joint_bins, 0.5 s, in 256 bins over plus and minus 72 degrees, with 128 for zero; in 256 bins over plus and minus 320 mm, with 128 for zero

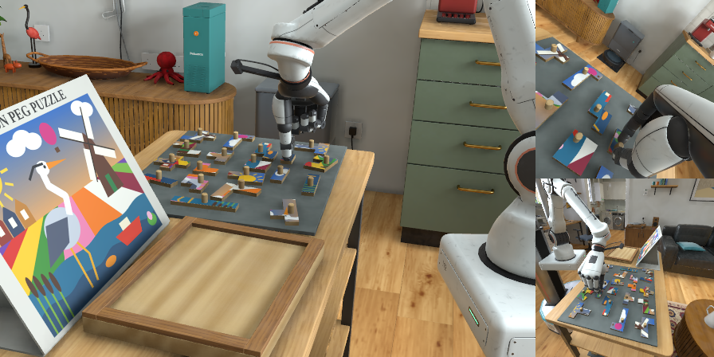R joints 39 18 109 -63 55 83, 438 -448 806, 0 0 -100, -25 -97 0, 0, tips 21 52 176, 23 81 178, 9 62 97, -14 57 87, -30 57 78. Torso joints 364. Base. Camera 555 983 1301, -5 -93 -37, -100 4 3

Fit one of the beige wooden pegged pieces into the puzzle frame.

128 125 126 130 132 122 0 128 128 128 128 128 128 128 128 128 128 128 128 128 128 128 128 128 128 128
